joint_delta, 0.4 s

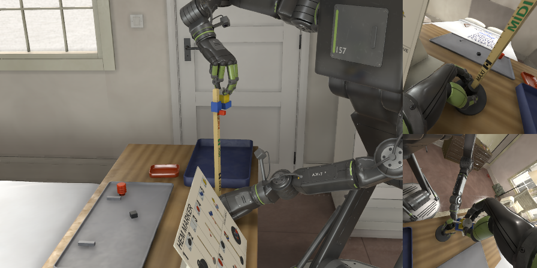R joints 120 70 -123 116 -50 61 114, 351 -216 371, 4 0 -100, -11 99 0, 20, tips 14 29 124, 24 64 125, 5 64 125, -10 42 56, -22 42 51. L joints 25 2 -76 61 -26 -15 126, 392 -187 33, -5 -79 -61, -100 5 1, 29, tips 15 -24 124, 24 -67 125, 7 -70 125, -10 -43 56, -22 -42 51. Torso joints 426. Base. Camera 1097 785 712, -52 -78 -35, -83 56 -3

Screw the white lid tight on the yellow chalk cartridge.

R426365563386560716164507t500496500i500504500m500504500r500499500l501500500 L497498503496495503500485t501467488i498516494m499515495r500500500l501500500 B500500500
